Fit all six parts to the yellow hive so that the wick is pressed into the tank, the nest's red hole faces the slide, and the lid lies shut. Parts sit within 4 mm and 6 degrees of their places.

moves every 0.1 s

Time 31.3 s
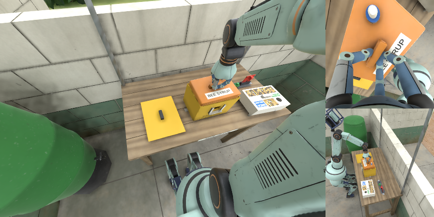C557 R566601349515599506527502404007t500475645i504502646m495502645e546506265

R502526503496500502500
R501531503496500502500
R501534501
R500537500500500500500
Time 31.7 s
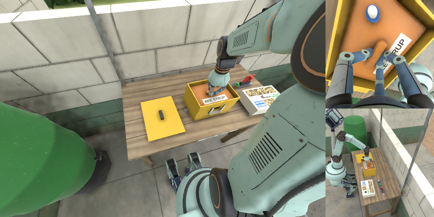C557 R567616350513599500527496404007t500475645i504502646m495502645e547509276

R499535499
R499529499
R499521499
R500514499
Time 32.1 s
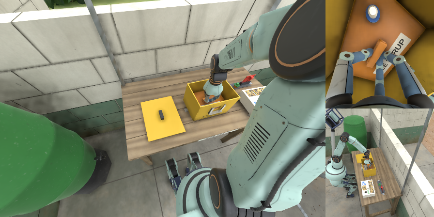C557 R567631350513599500527496404007t500475645i504502646m495502645e548513284

R500509499
R499507499
R499502499
R499499500500500500500
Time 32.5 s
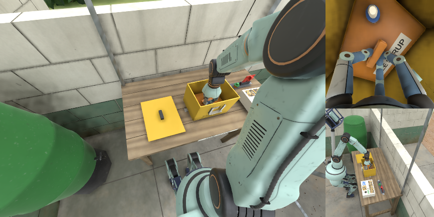C557 R567635350513599500527497404007t500475645i504502646m495503645e549514286

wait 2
R500503499500500500500t500529484i466480465m533481467
R500502499t500511496i486492491m513492491
Rt500499500i501500500m499500500
Rt500497500i502502500m498502500
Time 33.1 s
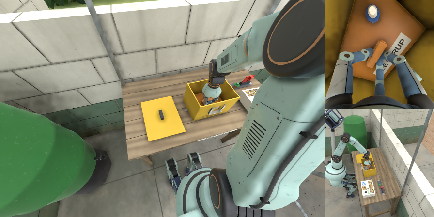C557 R567635350514599500527496404010t500474646i505503647m494503646e549514287

Rt500496500i504502500m496502500
R500500500t500485500i520511499m481511500
R500493500t500482501i520511500m481511501
R500484500t500486501m483509501
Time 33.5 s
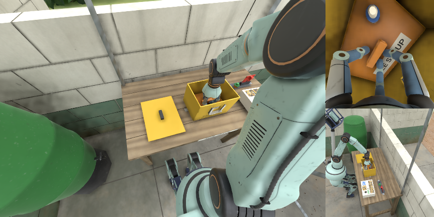C557 R567634350514599500527496404039t500461646i519511646m481511646e549513286

R500475499t500500501
R500471500t500508500
R500469500t500511500
R500468500t500509500
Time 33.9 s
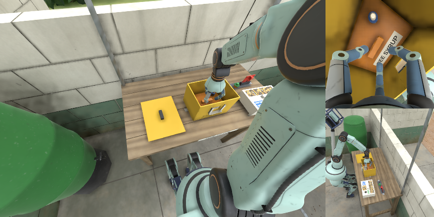C557 R567622350513599500527496404050t500463646i527516647m473515647e548510279

R500461500t500505500
R500455500
R500457500
R500461500
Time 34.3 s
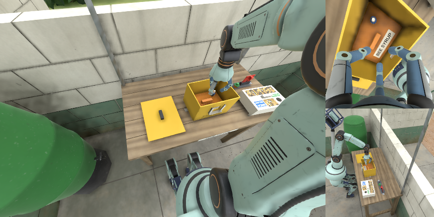C557 R567604350513599500527497404047t500468646i527516647m473515647e547507271

R500471500
R500481500
R500492500
hold
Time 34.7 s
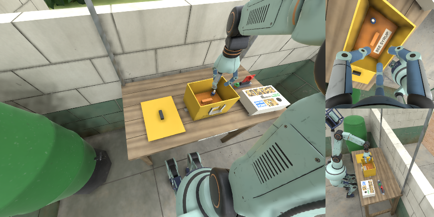C557 R567595350513599500527496404047t500468646i527516647m473515647e547506267

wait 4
R500501501
hold
hold
hold
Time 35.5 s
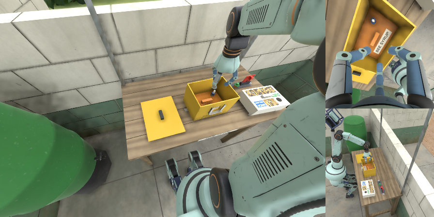C557 R567595350513599500527496404047t500468646i527516647m473515647e547506268

B499498500
B497494500
B493487500
B490480500
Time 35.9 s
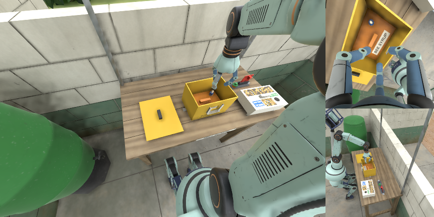C557 R567595350514599500527496404047t500468646i527516647m473515647e546506268

B487474501
B485470501
B483467501
B483466500
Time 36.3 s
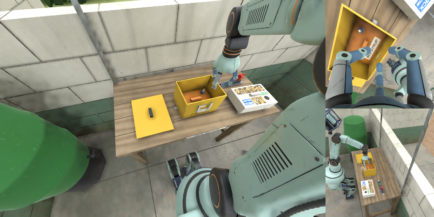C557 R567595350513599500527496404047t500468646i527516647m473515647e545506268

B483467500
B484469501
B486472501
B488476500
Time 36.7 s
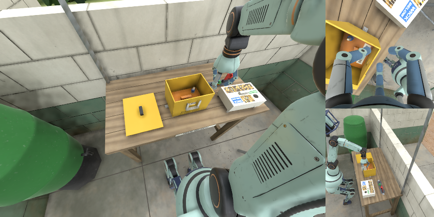C557 R567595350513599500527496404047t500468646i527516647m473515647e545506268

B491483500
B494490500
B498496500
hold
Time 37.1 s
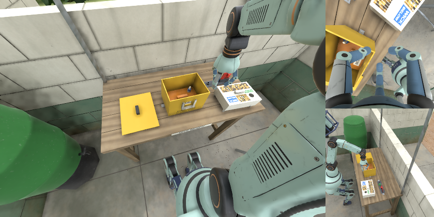C557 R567595350513599500527496404047t500468646i527516647m473515647e546506268

hold
hold
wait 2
R500500500
hold
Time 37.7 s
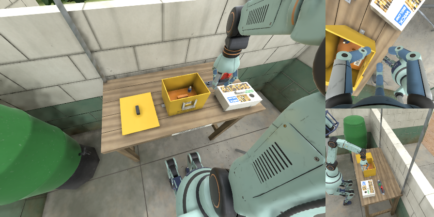C557 R567595350513599500527496404047t500468646i527516647m473515647e547506268

hold
R500492500
R502485501t500499500i501500500m499501500
R512489502503500501500
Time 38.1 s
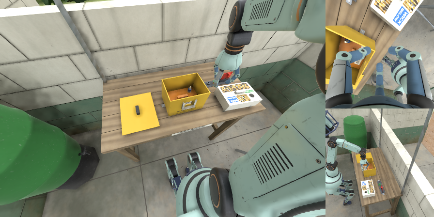C557 R568591351513599500527497404048t500468647i527516647m472516647e547506267

R522497503506500501500
R532506505510500502500
R538514506514499502500
R543518507511500501500
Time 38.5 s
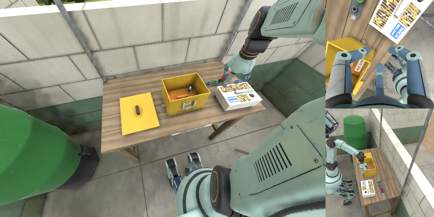C557 R582595353510598516527513405049t500467647i528516647m472516647e547506265

R546519508506502499500
R547520510
R547520510499503499500
R544518510492504500500
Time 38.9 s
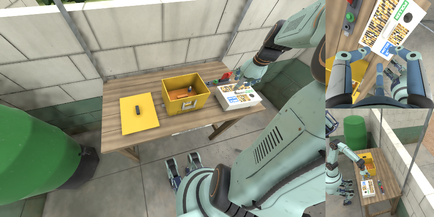C557 R602603358511598516523513404049t500467647i528516647m472516647e553509275

R541517510487503501500
R535519509487502501500
R528520506490502501500
R516518503495501501500
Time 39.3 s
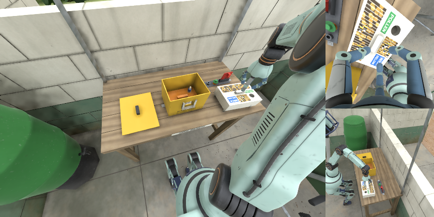C557 R616611360509600499520497402049t500467647i528516647m472516647e565518291

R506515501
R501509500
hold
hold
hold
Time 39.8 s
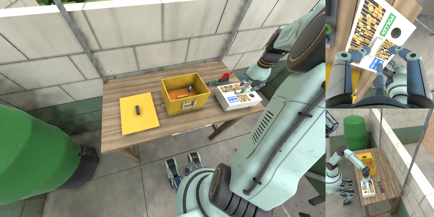C557 R617615360509600499521497402049t500467647i528516647m472516647e567520293

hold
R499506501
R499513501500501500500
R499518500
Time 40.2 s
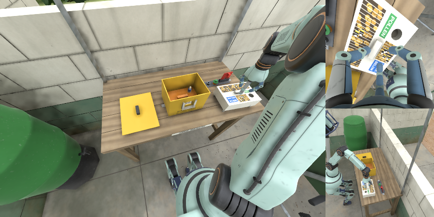C557 R617618361509600498520497402049t500467647i528516647m472516647e567520294

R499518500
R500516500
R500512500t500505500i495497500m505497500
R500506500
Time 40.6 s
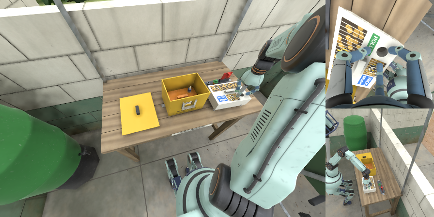C557 R617624361509600498520497402045t500470647i526515647m473515647e568522296

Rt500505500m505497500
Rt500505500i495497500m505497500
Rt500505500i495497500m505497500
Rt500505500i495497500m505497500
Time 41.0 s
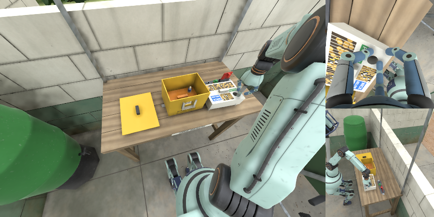C557 R617624361509600498520497402031t500476647i520511647m479512647e569522296

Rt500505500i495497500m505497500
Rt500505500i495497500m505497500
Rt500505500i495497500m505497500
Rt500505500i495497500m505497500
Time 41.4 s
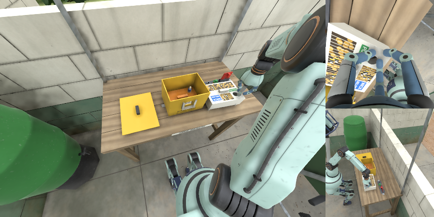C557 R617624361509600498520497402019t500482647i515508647m485509647e569522296

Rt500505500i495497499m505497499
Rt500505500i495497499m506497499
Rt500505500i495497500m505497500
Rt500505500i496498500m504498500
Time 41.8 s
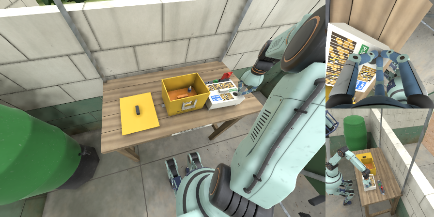C557 R617624361509600498520497402006t500488647i509505647m491505647e569522296

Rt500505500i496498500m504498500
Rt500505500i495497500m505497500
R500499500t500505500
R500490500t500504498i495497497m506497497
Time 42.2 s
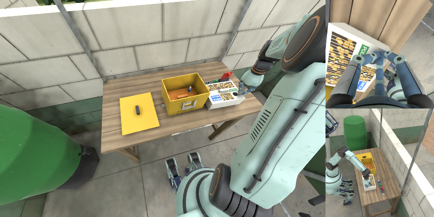C557 R617624361509600498520497402000t500492648i507504648m493504648e568522296

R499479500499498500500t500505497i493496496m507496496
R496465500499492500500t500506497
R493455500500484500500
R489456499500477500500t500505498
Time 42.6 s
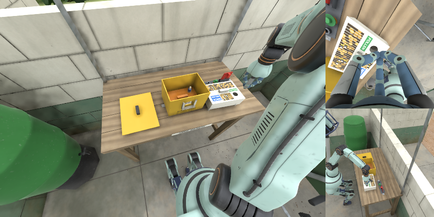C557 R615608361509600500536496407000t500493647i506504647m494504647e565518292

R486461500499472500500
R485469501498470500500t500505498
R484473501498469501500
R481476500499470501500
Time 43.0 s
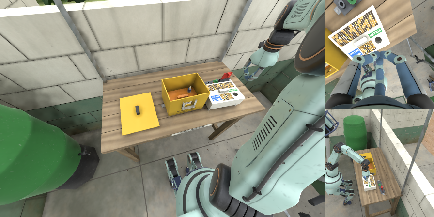C557 R608594361508600502574495433000t500493647i506504647m494504647e561514286

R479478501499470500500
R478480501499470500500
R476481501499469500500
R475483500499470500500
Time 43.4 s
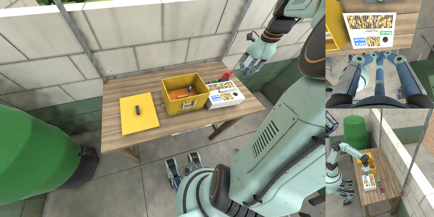C557 R597585361508600505596494473000t500493647i506504647m494504647e556511281

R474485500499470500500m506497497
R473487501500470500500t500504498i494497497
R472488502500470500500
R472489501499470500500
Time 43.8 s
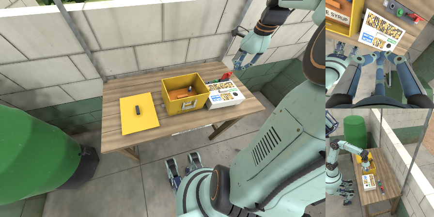C557 R585579362505600507598493518000t500493647i507504647m494504647e552509276

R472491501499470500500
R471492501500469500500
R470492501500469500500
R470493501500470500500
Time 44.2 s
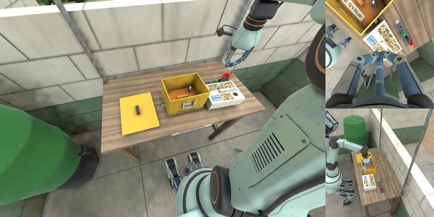C557 R572576362503600509579493560000t500493647i507504647m494504648e549508272

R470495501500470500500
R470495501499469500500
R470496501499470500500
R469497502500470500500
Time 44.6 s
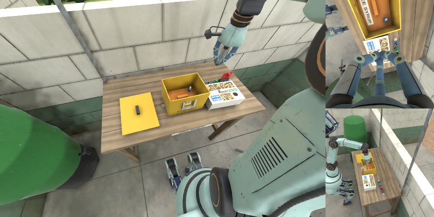C557 R559574363499600509544493589000t500493647i507504647m494504648e547507271

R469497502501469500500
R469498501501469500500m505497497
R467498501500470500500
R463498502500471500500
